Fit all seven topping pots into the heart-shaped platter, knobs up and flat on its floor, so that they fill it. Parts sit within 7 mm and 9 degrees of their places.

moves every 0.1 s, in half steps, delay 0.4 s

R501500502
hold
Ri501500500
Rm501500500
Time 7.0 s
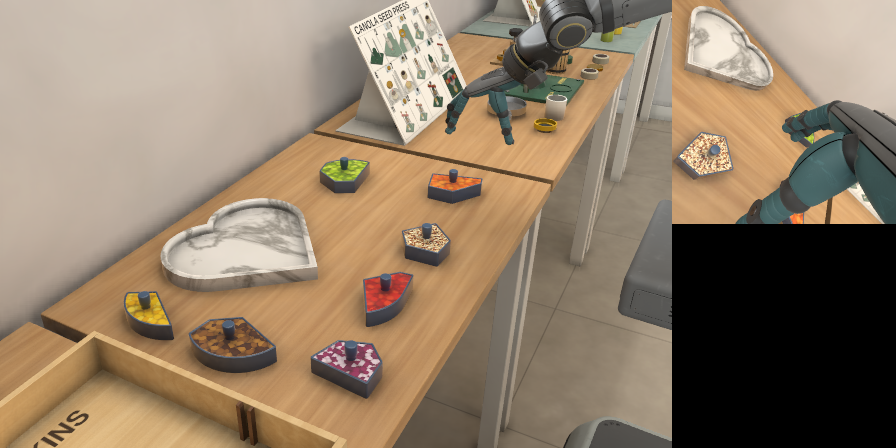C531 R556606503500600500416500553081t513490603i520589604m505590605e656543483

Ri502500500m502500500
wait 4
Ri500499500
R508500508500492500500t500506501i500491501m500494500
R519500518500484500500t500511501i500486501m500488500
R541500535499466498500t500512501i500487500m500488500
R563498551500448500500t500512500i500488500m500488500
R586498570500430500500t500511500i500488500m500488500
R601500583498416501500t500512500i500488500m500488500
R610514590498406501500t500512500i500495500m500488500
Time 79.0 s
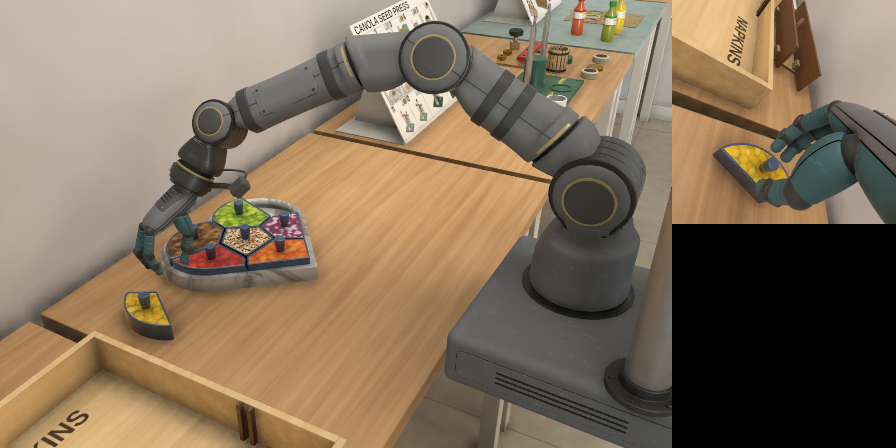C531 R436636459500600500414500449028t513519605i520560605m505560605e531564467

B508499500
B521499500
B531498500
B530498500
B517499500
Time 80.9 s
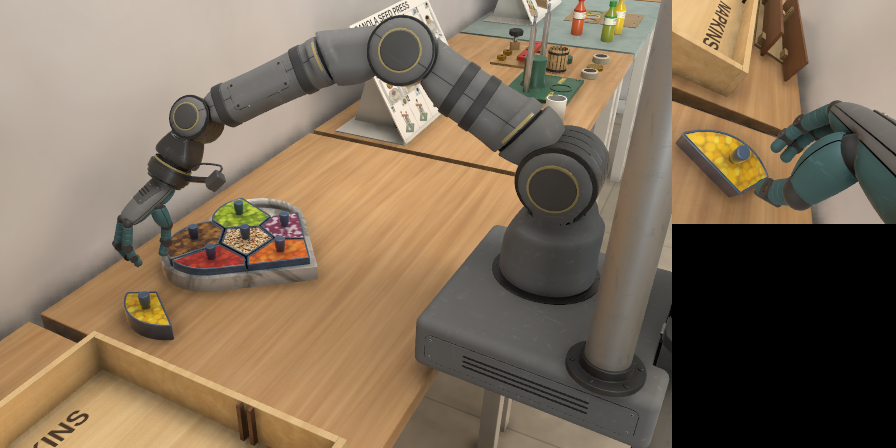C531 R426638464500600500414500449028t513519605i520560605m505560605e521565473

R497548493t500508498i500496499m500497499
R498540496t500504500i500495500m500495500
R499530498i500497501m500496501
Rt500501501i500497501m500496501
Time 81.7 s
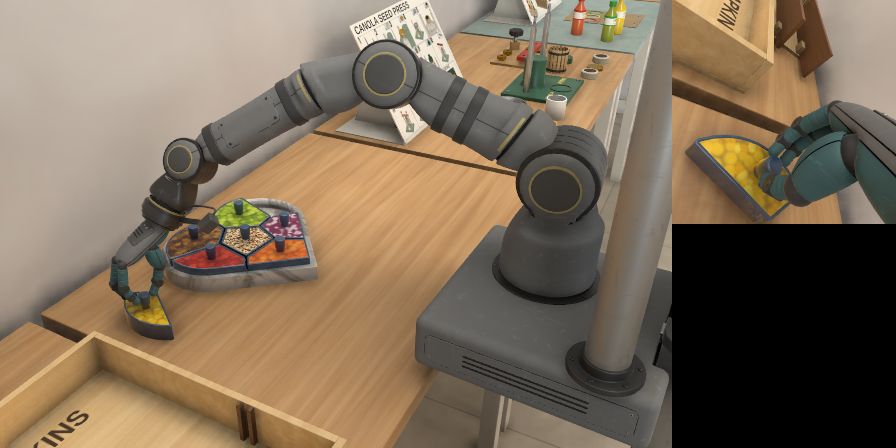C531 R424651459500600500414500449016t513525604i520554605m505554605e516572472

Rt501511497i499496498m500497498
Ri499495498m500496498
Rt501510497m500495498
Ri499494498
R503490501
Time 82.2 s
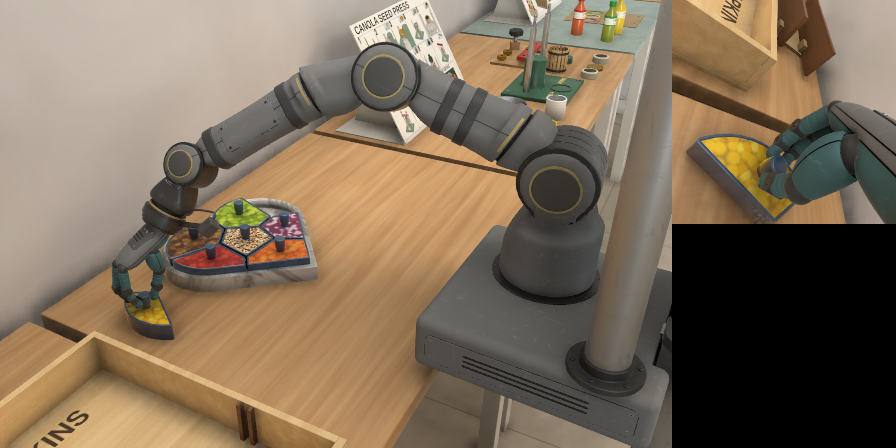C531 R424652459500600500414500449012t513527604i520551605m505551605e516572472

R503478501
R501454502
R501430502
R503414507500508500500
R510410518500518500500
R521424534500536500500
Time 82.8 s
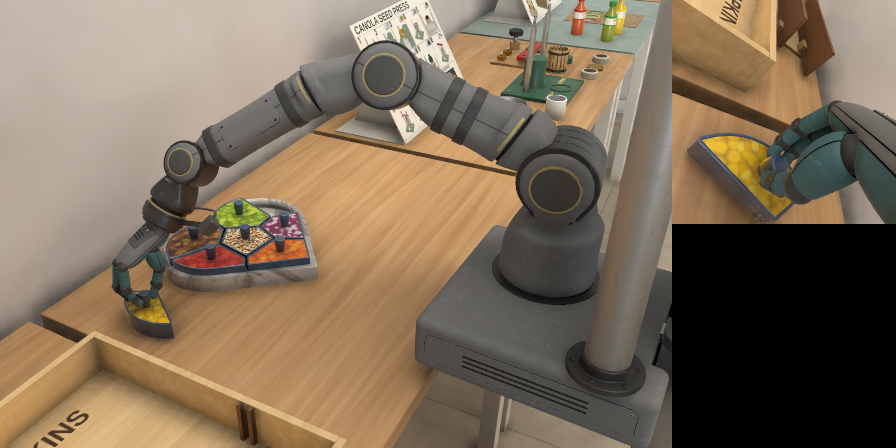C531 R424651459500600500414500449011t513527604i520551605m506551605e516572472

R531444552500556500500
R542466571500576500500
R548482586500592500500
R555492596500602500500
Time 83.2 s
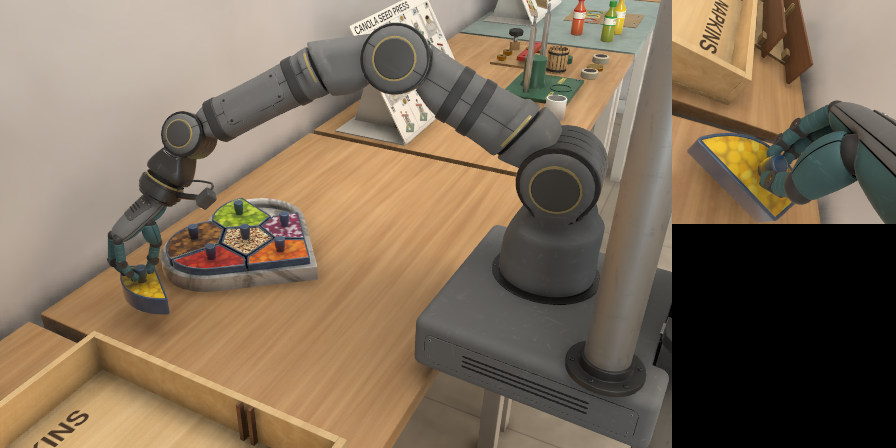C531 R425637461500600500410500456011t513527604i520551605m506551605e521563470

R556496600500606500500
R557496602501608502500
R555494603501610502500
R555492603502610504500
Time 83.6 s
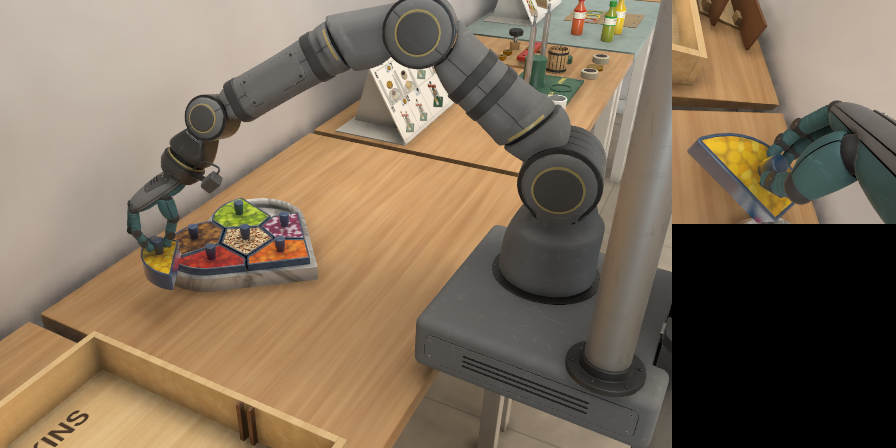C531 R431634470501600500400501492011t513527604i520551605m506551605e526555466

R555492603503610503500
R555492603505608502500
R554492601504608500500
R554492601504608500500
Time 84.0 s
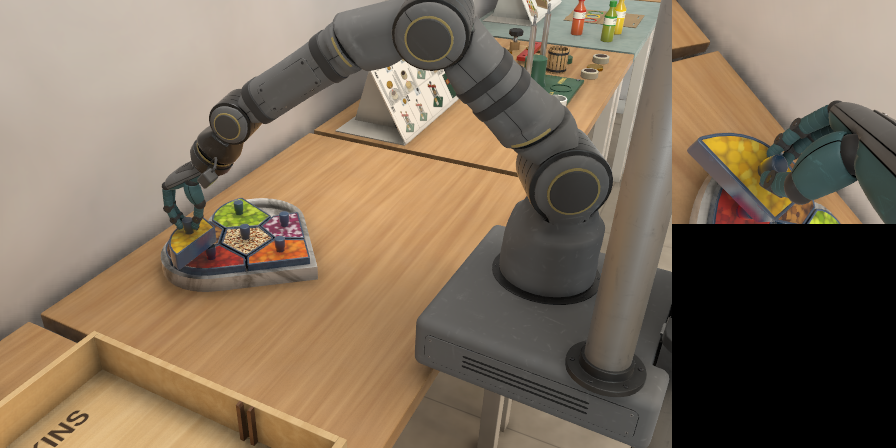C531 R440634487500600499416501554011t513527604i520551605m506551605e528550449

R555494598504610498500
R555496598504610498500
R555498598504608498500
R555500598504608498500
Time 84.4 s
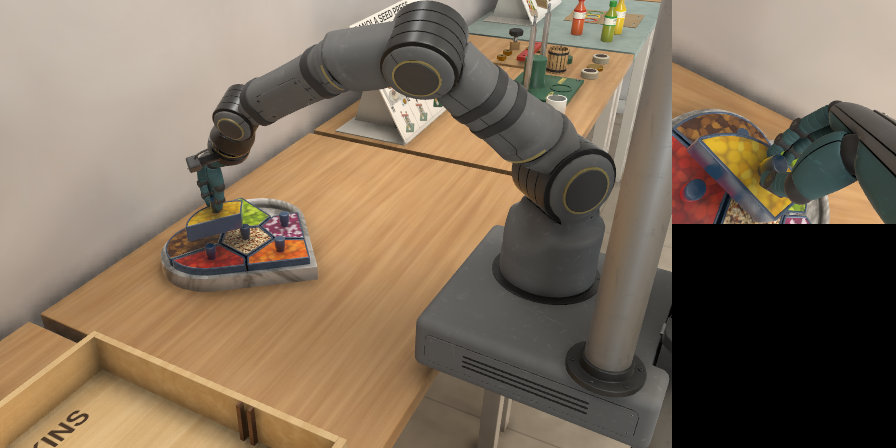C531 R449633503499600500459500591011t513527604i520551605m506551605e522556440

R555502598502606499500
R552506591502598499500
R547514580502588499500
R537528560500568500500
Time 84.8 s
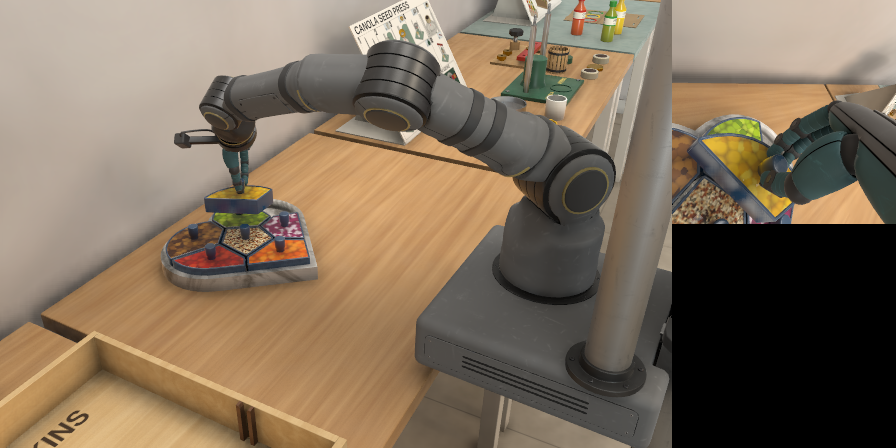C531 R456633516500600501509499600011t513527604i520551605m506551605e516565441

R527540543499548498500
R517540525
R510532513500512500500
R504520505
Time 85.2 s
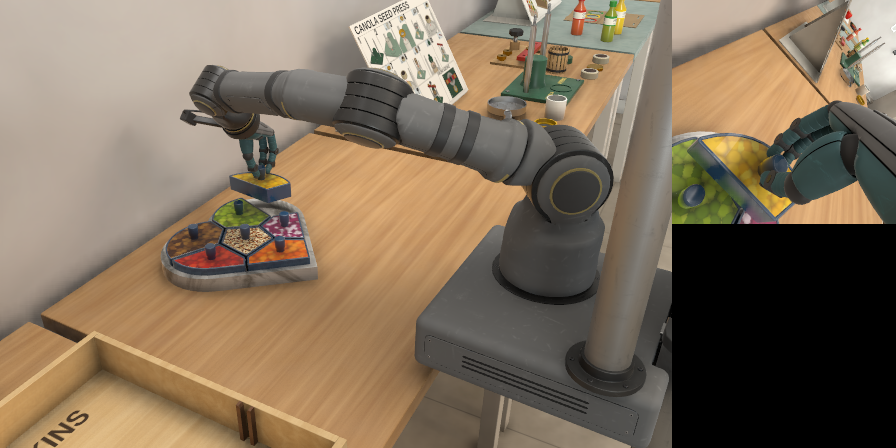C531 R464634530501600502558498582011t513527604i520551605m506551605e510576454

hold
hold
Rt502510497
hold
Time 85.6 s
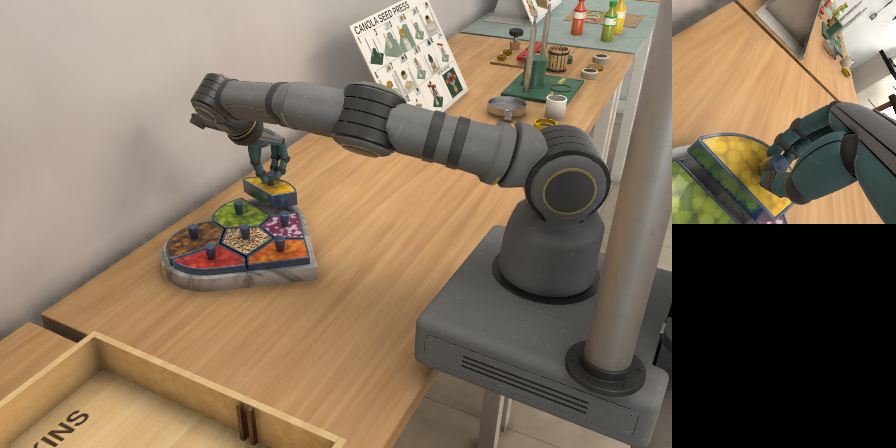C531 R467640534501600501570498572011t513527604i520551605m506551605e510584463

hold
R500500500
R499502498498500501500
R500506496
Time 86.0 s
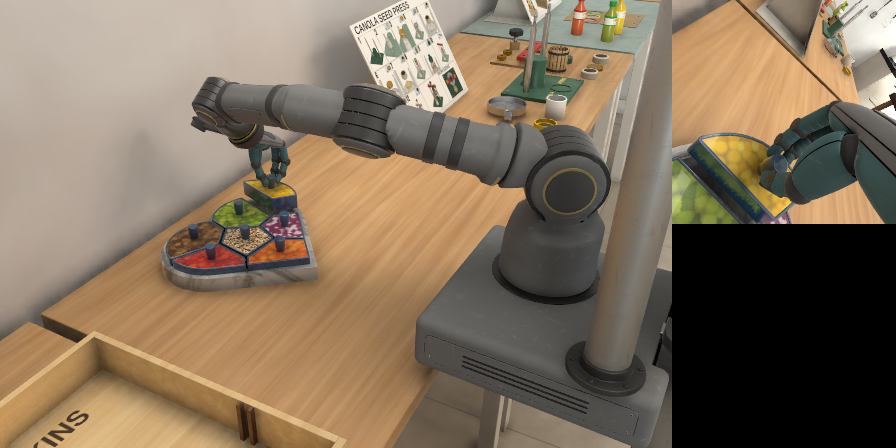C531 R466641534501600501570498572011t513527604i520551605m506551605e510584463

R501510497
R501512497497500499500
R500514500
R501514502
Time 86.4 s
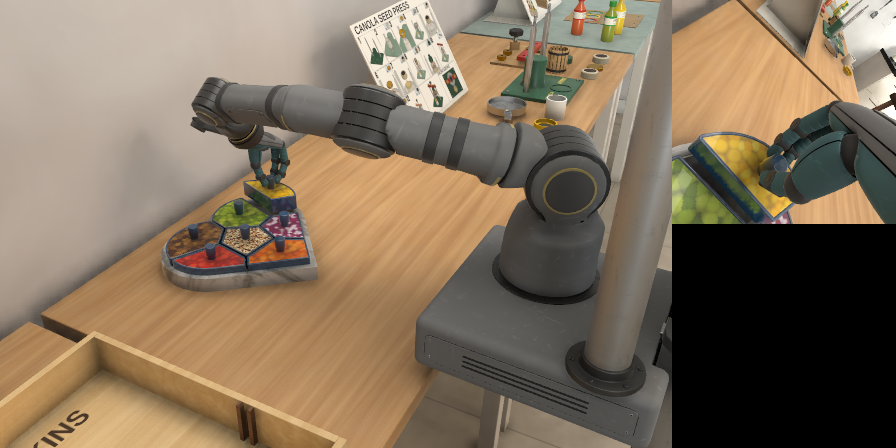C531 R466641534501600501570499572011t514527604i520551605m506551605e510585463

R501516502
R503514501
R503514501
R503514501
